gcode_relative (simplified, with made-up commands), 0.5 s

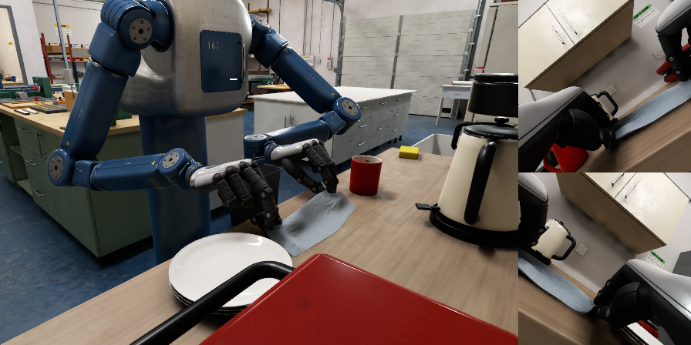R 618 -295 40, 78 -1 -62, 62 -1 78, 0, tips 23 52 178, 35 70 178, 12 71 178, -15 61 79, -31 60 72. L 617 -57 38, 79 -1 -61, -61 2 -79, 0, tips 29 -60 177, 33 -81 177, 11 -68 177, -14 -61 80, -31 -59 73. Camera 989 -747 344, -62 71 -32, 75 66 0

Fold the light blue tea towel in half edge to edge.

T1 G91 G1 X-1.2 Y-0.4 Z34.5 A-0.3 B-5.0 C0.0 S0.0
T2 G91 G1 X3.3 Y0.0 Z32.2 A-0.7 B-18.6 C0.2 S0.2
